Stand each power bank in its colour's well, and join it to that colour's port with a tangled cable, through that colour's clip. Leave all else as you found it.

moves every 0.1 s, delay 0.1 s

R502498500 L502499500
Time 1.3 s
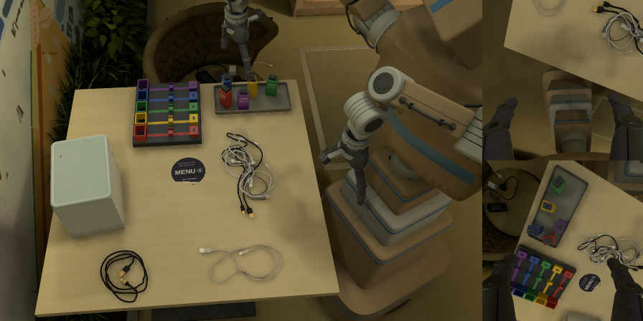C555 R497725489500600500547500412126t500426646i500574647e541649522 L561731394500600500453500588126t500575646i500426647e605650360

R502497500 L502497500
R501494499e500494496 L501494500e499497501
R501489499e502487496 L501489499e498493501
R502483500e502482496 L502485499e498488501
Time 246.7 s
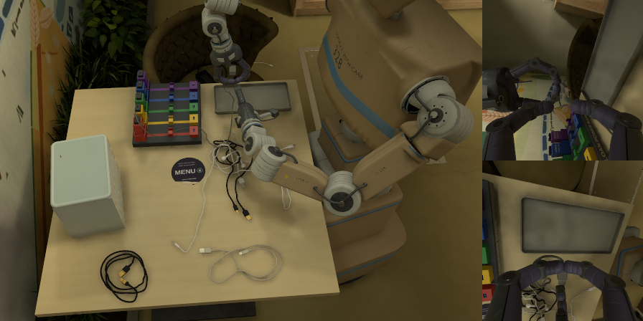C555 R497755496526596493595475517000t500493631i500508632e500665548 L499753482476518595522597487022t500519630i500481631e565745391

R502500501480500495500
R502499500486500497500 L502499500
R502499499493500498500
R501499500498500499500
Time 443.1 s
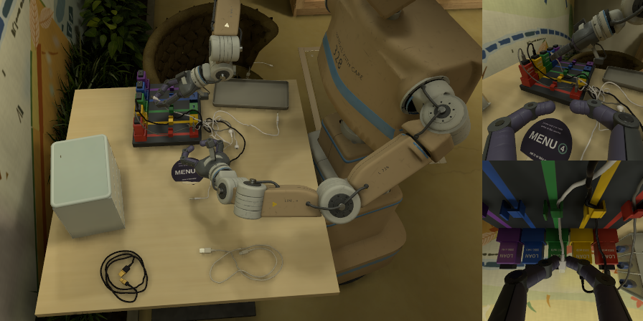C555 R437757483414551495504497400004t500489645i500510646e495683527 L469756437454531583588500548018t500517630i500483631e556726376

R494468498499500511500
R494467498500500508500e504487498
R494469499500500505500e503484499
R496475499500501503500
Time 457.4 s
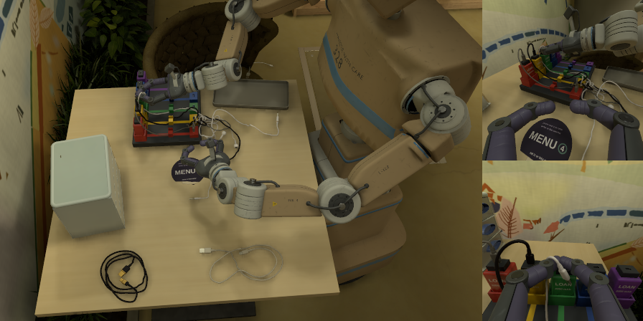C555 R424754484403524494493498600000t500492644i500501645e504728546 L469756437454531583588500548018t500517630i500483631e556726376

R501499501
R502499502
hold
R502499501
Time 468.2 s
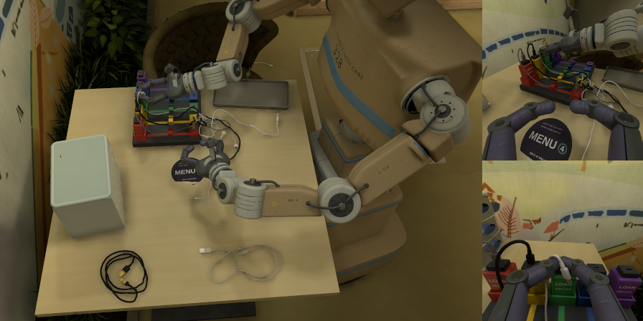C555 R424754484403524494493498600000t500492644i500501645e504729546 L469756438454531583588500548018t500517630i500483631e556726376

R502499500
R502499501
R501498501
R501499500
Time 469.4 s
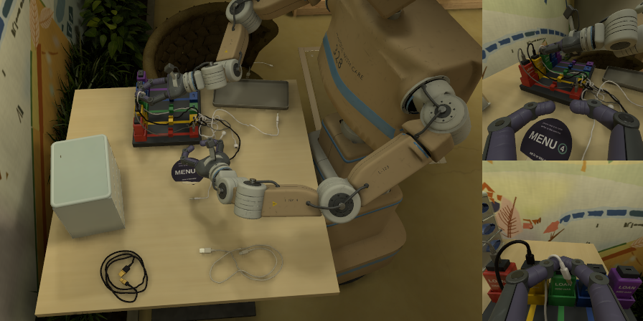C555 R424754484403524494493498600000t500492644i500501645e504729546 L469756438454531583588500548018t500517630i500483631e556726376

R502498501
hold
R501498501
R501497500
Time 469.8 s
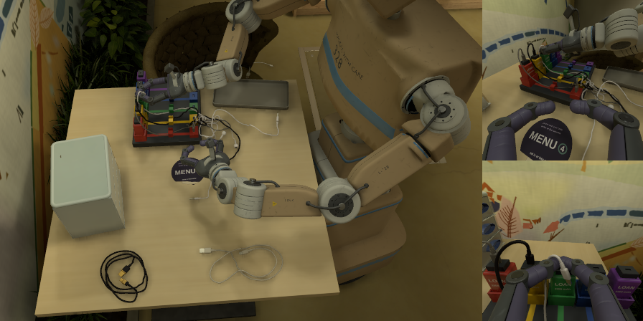C555 R424754484403524494493498600000t500492644i500501645e504729546 L469756438454531583588500548018t500517630i500483631e556726376

R502499500
R502500500
R502501500t500530480i500459463
R502501500t500525485i500464472
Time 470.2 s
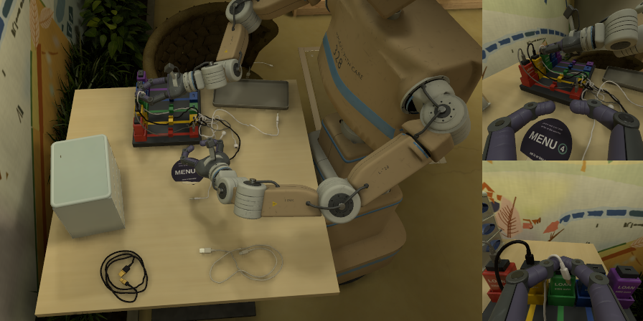C555 R424754484403524494493498600000t500492644i500501645e504729546 L469756438454531583588500548018t500517630i500483631e556726376

R502501500
Rt500528482i500461467
R502500499t500531479i500457461
R502499499t500534475i500455455
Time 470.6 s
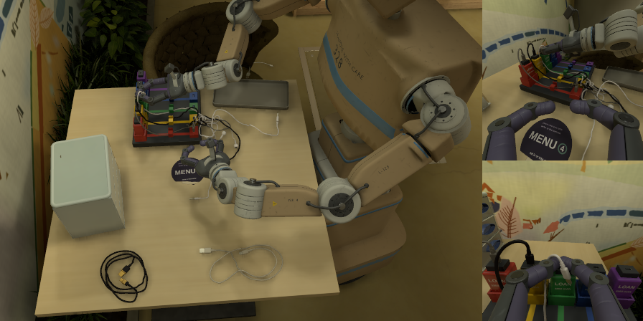C555 R424754484403524494493498600000t500492644i500501645e505729546 L469756438454531583588500548018t500517630i500483631e556726376

hold
R502499500
R502498500
R502498499
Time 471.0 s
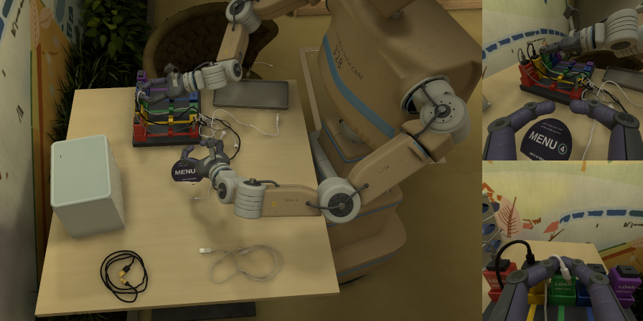C555 R424754484403524494493498600000t500492644i500501645e504729546 L469756438454531583588500548018t500517630i500483631e556726376

R501498499
hold
R502499500
R502500500
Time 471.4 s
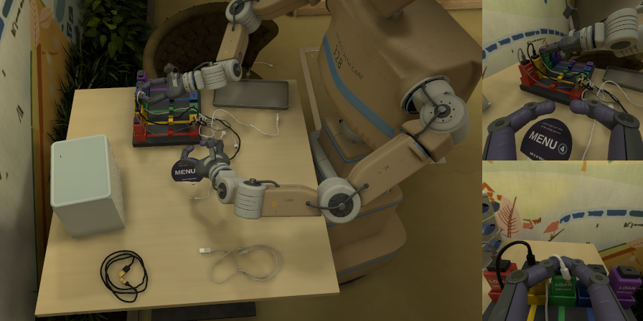C555 R424754484403524494493498600000t500492644i500501645e504729545 L469756438454531583588500548018t500517630i500483631e556726376

R502501500
hold
hold
R501501500
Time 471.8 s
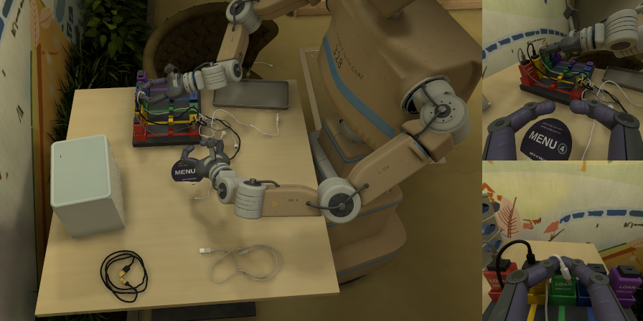C555 R424754484403524494493498600000t500492644i500501645e505729545 L469756438454531583588500548018t500517630i500483631e556726376

R501500500
R501499500
hold
R501498501
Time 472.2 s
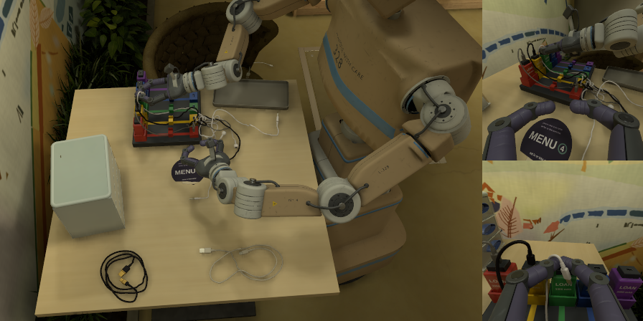C555 R424754484403524494493498600000t500492644i500501645e505730545 L469756438454531583588500548018t500517630i500483631e556726376

R501498501
hold
R500497501
R501498501
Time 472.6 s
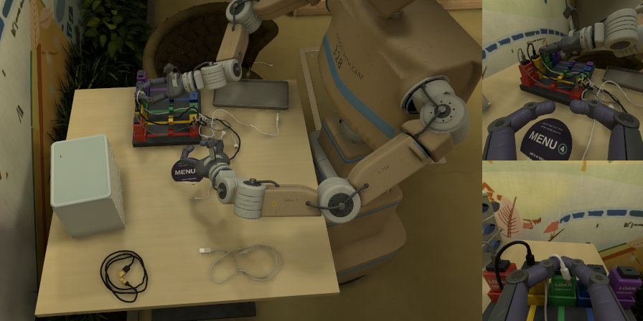C555 R424754484403524494493498600000t500492644i500501645e505729546 L469756438454531583588500548018t500517630i500483631e556726376

R502500501
R502501500
R502501500t500531479i500457461
R502501500t500534475i500455455
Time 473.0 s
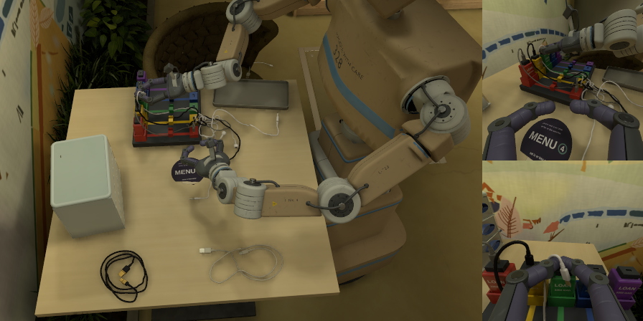C555 R424754484403524494493498600000t500492644i500501645e505730546 L469756438454531583588500548018t500517630i500483631e556726376

hold
R502501500
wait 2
R502502500
R502503500
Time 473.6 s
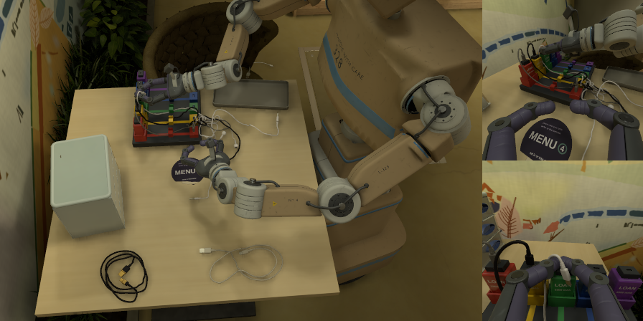C555 R424754484403524494493498600000t500492644i500501645e505730546 L469756438454531583588500548018t500517630i500483631e556726376

R502504500
R502505500
hold
R502505501
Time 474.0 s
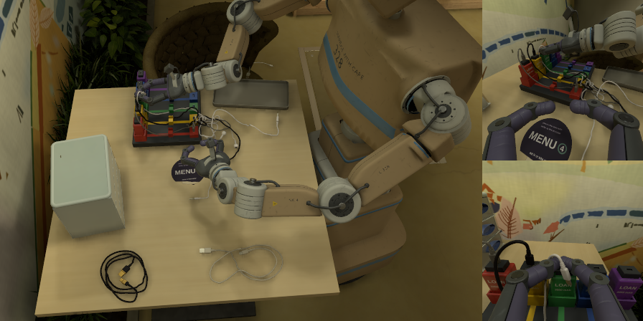C555 R424754484403523494493499600000t500492644i500501645e505730545 L469756438454531583588500548018t500517630i500483631e556726376

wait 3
R502507500
R502508500
R502509501
R502511501
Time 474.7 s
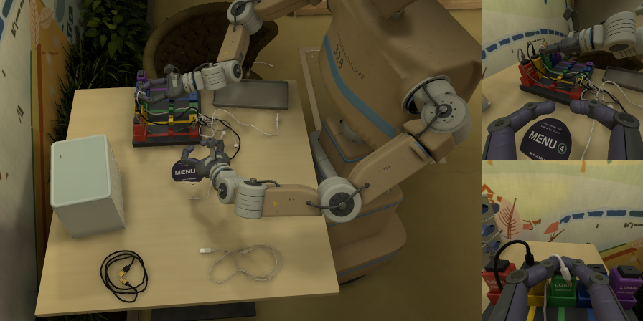C555 R424755484403523494493499600000t500492644i500501645e505730545 L469756437454531583588500548018t500517630i500483631e556726376

R502513501
R502514501
R502515501
R502517501
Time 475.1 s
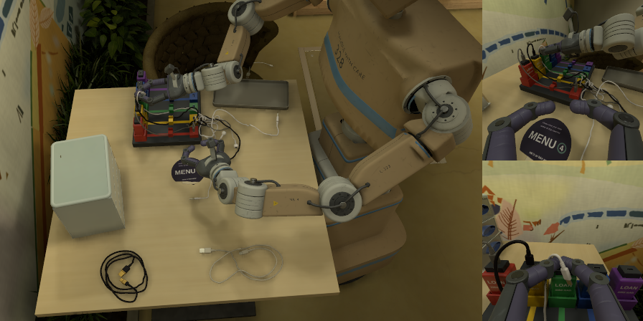C555 R424755484403522494493499600000t500492644i500501645e505731545 L469756437454531583588500548018t500517630i500483631e556726376

hold
R500500501501500499500
R501499501
hold
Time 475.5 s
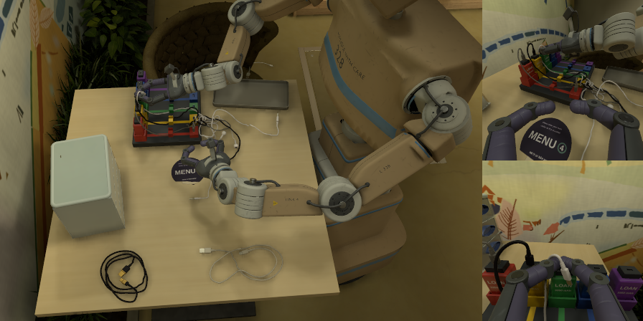C555 R423754484403522494493499600000t500492644i500501645e505731545 L469756437454531583588500548018t500517630i500483631e555725376

hold
hold
hold
R503499500501500498500t500533477i500455457
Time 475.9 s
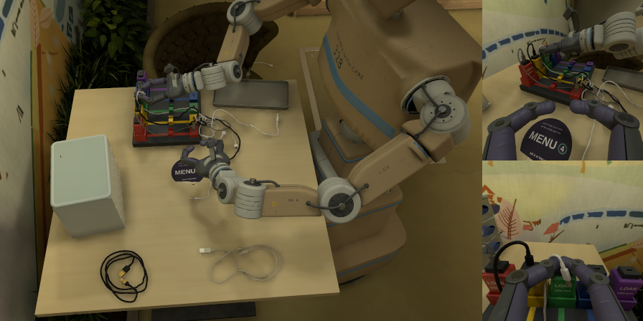C555 R424754484403523494493499600000t500492644i500501645e505731545 L469756438454531583588500548018t500517630i500483631e556726376

R504498500t500524485i500466473
R503497501t500506497i500492494
R503496501t500494502i500512501
Rt500493502i500513501
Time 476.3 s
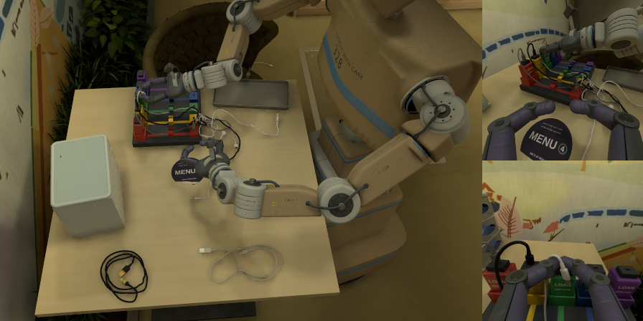C555 R424754484403524494493498600000t500491644i500503645e505730546 L469756438454531583588500548018t500517630i500483631e556726376

R502497500501500501500i500511502
R504497500504501501500
R505497500506501500500
R506496499509501500500
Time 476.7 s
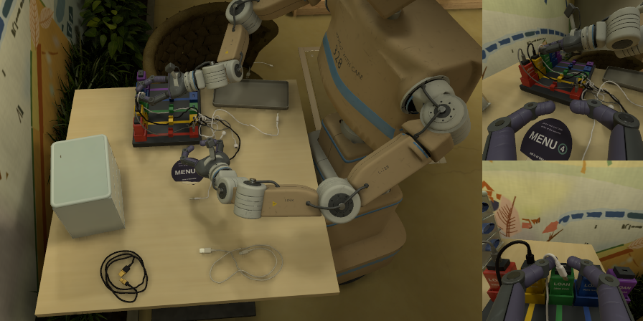C555 R425753484403524495494494600013t500485646i500514646e504729545 L469756438454531583588500548018t500517630i500483631e556726376

R507496499510501500500
R507496500509501500500
R506497500508501500500
R504497500505500500500
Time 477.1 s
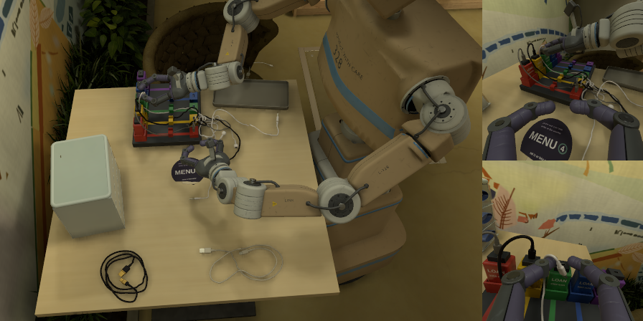C555 R427752484403525500495481598013t500485646i500515647e503727543 L469756438454531583588500548018t500517630i500483631e556726376

hold
hold
hold
R503498499
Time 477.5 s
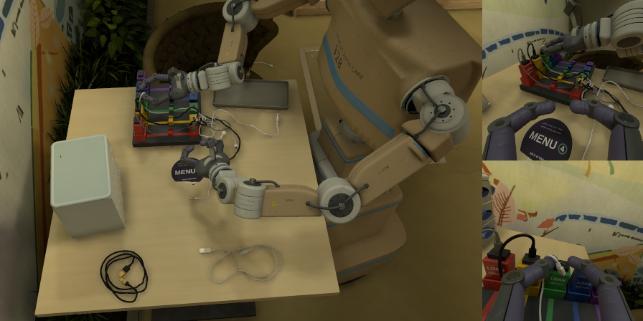C555 R427752484403525500495478597013t500485646i500515647e502725542 L469756438454531583588500548018t500517630i500483631e556726376

R505498497500500501500
R506498496499500501500
R505498496499500501500
R505498497
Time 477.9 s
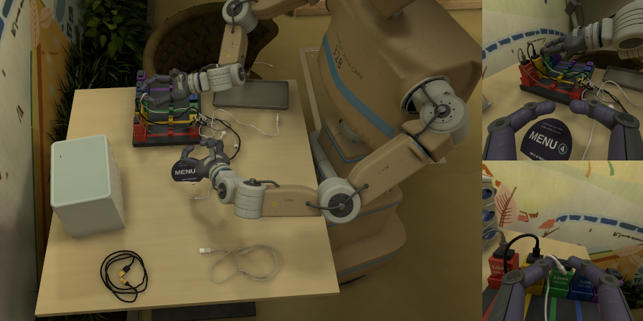C555 R428752483403525500495479598013t500485646i500515647e502725540 L469756438454531583588500548018t500517630i500483631e556726376

R505498498499500501500
hold
hold
hold
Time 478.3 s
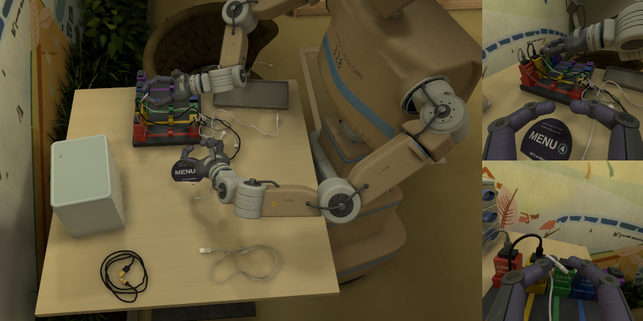C555 R429752482403524500495480598013t500485646i500515647e502725539 L469756438454531583588500548018t500517630i500483631e556726376

hold
hold
hold
hold
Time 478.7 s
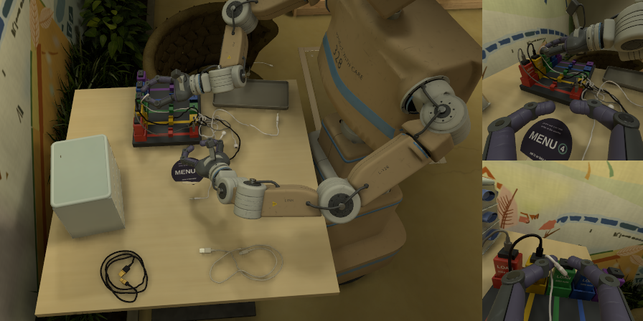C555 R429752482403524500495480598013t500485646i500515647e502725539 L469756438454531583588500548018t500517630i500483631e556726376

R503496499498499500500t500502500i500498500e499499503 L502497503t500498500i500502500
R505494499496497500500t500505500i500495500 L501494505501499501500t500498499i500504498
R506491500493495499500 L501491509501498501500t500492495i500514492
R508490501491494498500t500510496i500485494 L501489512501497501500t500497499i500505498
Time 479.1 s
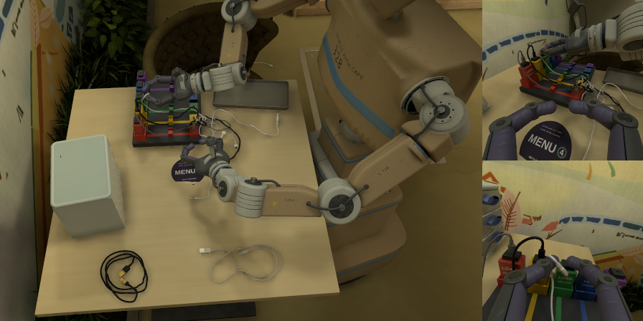C555 R430751481403524496492484598007t500488646i500512647e501724541 L469755439453530583587500549013t500515629i500486630e556727376

R511489501492493498500t500501500i500498500 L500487515502497501500t500492496i500512494
R513489501493491497500t500511495i500484492 L500486515502497501500t500503503i500494505
R514488501493490496500t500498502i500503502 L500486516502496501500
R516488502494490496500 L500486517502496502500
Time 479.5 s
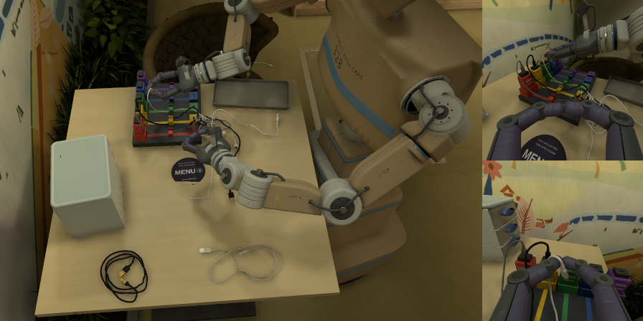C555 R434747481405527482480497598000t500495644i500503644e503726551 L468750445449528581585500553003t500511628i500492628e558731377

R516488502495490496500e513503532 L499488517502496502500
R516489502495489495500i500503501 L499491518502497502500
R517492502496489495500t500499500e516507526 L499495518502497502500
R518495502497489495500e516509520 L499497519502496501500
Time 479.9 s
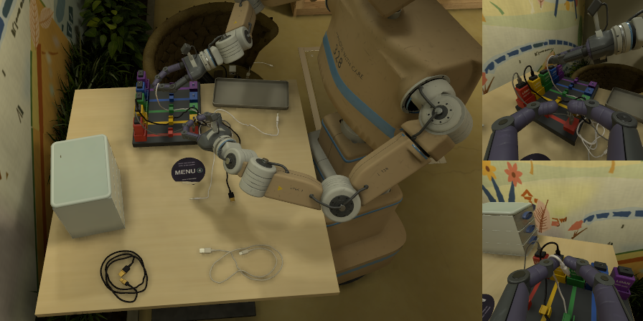C555 R440742481411530467467505594001t500491646i500509646e509727565 L467746452445525580582500557011t500514630i500486631e559734381

R519497501498490494500e513508515 L500498519502497501500
R518498501499490494500e510505511 L500498516501497502500
R518499500499490495500e510507507 L500498512
R517500500500491496500e514517500 L500498507501498501500
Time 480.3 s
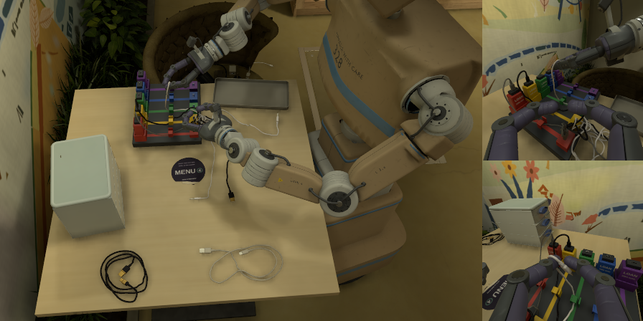C555 R449741482420536451453513587003t500490646i500510647e515730573 L466745461440522577579500561011t500514630i500486631e560738387

R516501500500492497500e518526493 L501499503
R515501501500493497500e518527488
R512501501500495497500e514522487
R509501501500497498500e509516488
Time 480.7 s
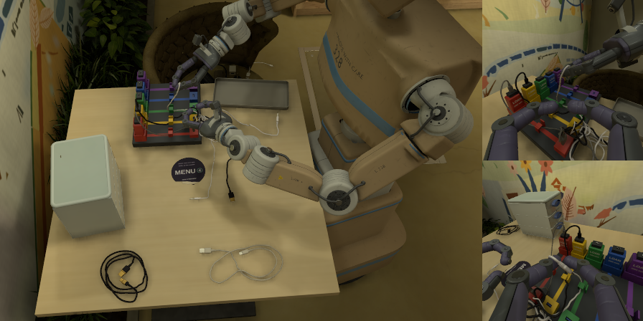C555 R455742482428540442444516581003t500490646i500510647e523740571 L466745462439521576578500562011t500514630i500486631e560739388

Re504509493
R502498499500499500500 L501498500
hold
hold
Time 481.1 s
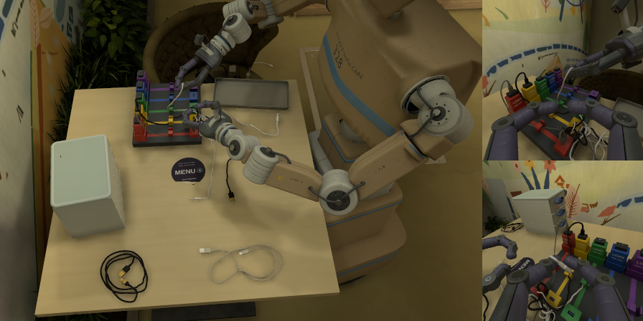C555 R457743482430540441442517580003t500490646i500510647e525744568 L466745462439521576578500562011t500514630i500486631e560739388

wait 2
L502499499
L502499498
hold
R501498499
hold
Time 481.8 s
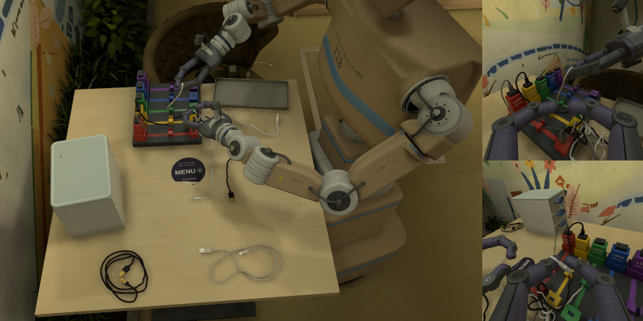C555 R457743482430540441442517580003t500490646i500510647e525744569 L466745462439521576578500562011t500514630i500486631e560739388

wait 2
L501498500e497495496
Le496490489
Le495487486
Le495486486
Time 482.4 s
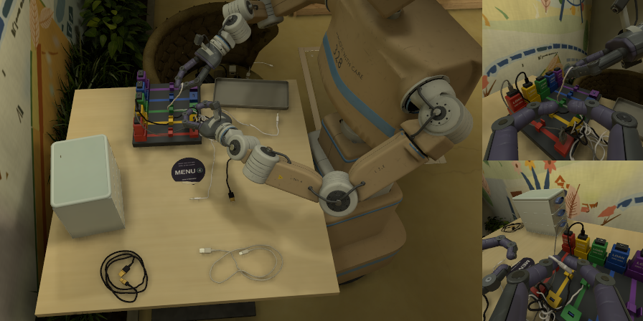C555 R457743482430540441442517580003t500490646i500510647e525744568 L466745462439521576578500562011t500514630i500486631e559737386

Le494485487
L500499501e494488493
L497501504e493493502
L494503508
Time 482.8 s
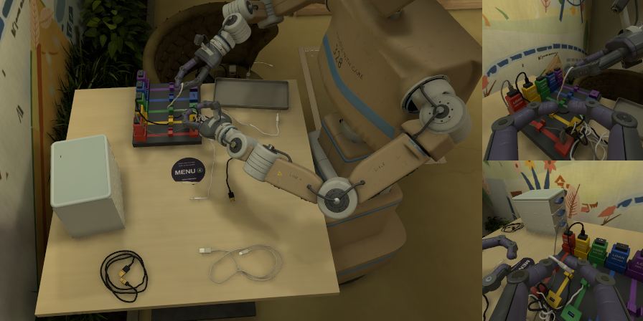C555 R457743482430540441442517580003t500490646i500510647e525744568 L466745462439521576578500562011t500514630i500486631e557732380

L491504511
L489505513501500501500
L489506513
L489506513
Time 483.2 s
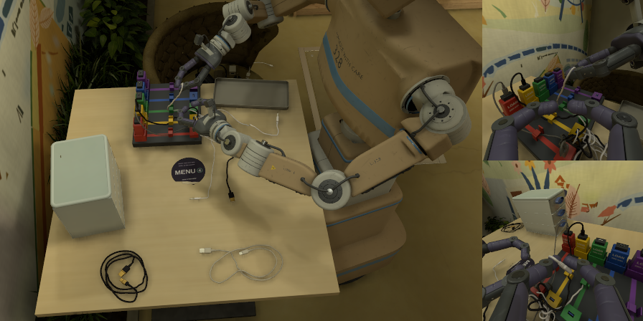C555 R457743482430540441442517580003t500490646i500510647e525744568 L462748467439520577578500562011t500514630i500486631e554731386

L489505513
L490504512500500500500
L492503510
L494501508
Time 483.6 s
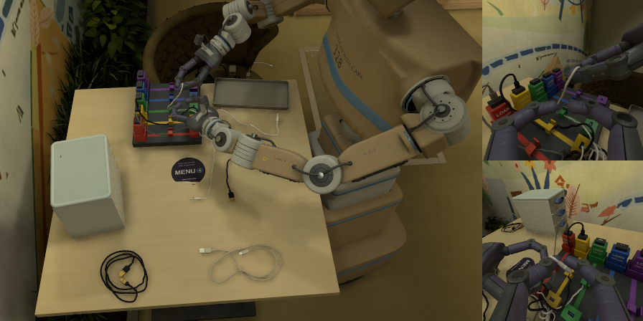C555 R457743482430540441442517580003t500490646i500510647e525744568 L456751473439519577579500562012t500514630i500486631e550728396

L495501507
L495501507
L495500507
L496499506
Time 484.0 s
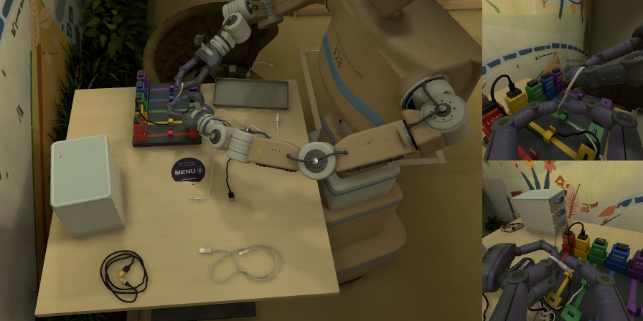C555 R457743482430540441442517580003t500490646i500510647e525744568 L453752477439519577579500562012t500514630i500486631e548725403

L498499505
L500498503
hold
hold
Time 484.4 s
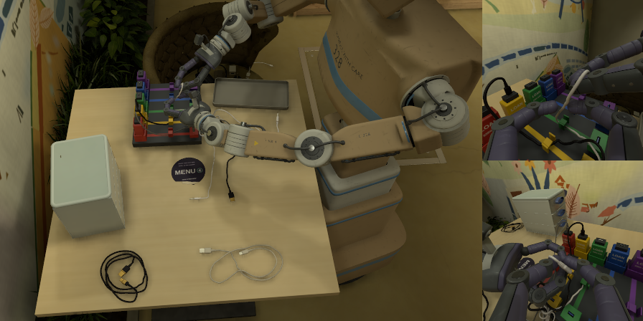C555 R457743482430540441442517580003t500490646i500510647e525744568 L451753479439519577579500562012t500514630i500486631e546722409

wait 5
Lt500494500i500505500
hold
Lt500495500i500505500
Lt500496500i500506500
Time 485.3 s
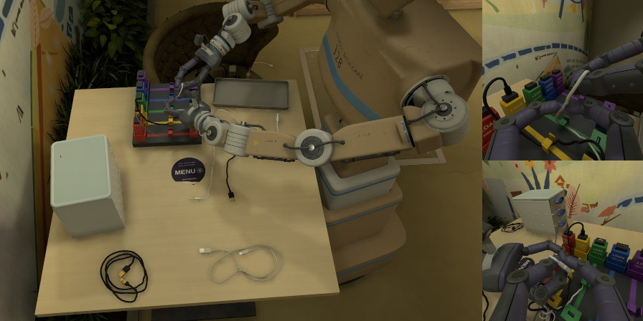C555 R457743482430540441442517580003t500490646i500510647e525744568 L451753479439520577578500562004t500510630i500489631e546722409

hold
Lt500496500i500506499
Lt500500499i500503498
Lt500496496i500509494
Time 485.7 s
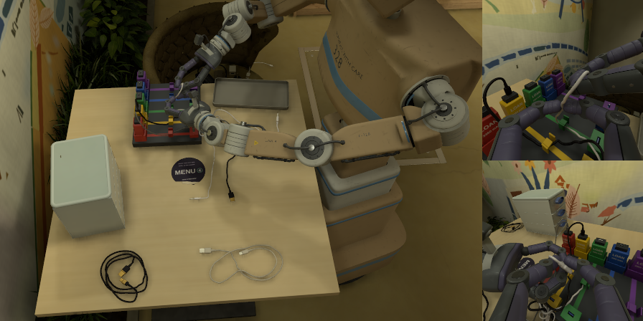C555 R457743482430540441442517580003t500490646i500510647e525744568 L451753479439520577578500562000t500508631i500492632e546722409

Lt500492494i500515490
Lt500489493i500517488
Li500517489
hold
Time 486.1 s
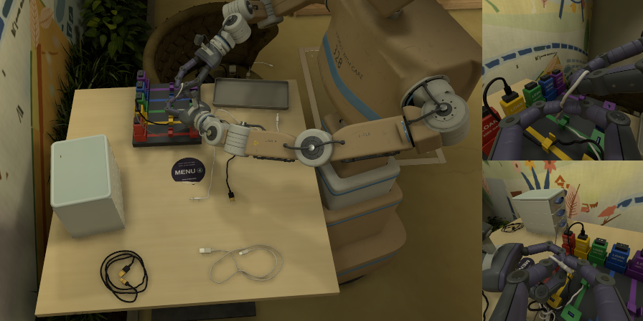C555 R457743482430540441442517580003t500490646i500510647e525744568 L451753479439520577578500562000t500508630i500493631e546722409

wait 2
R502498500503502502500t500495500i500504500
R503497500505503503500t500494500
R504497499507504505500t500496500
R504497499508505506500t500499500i500502500
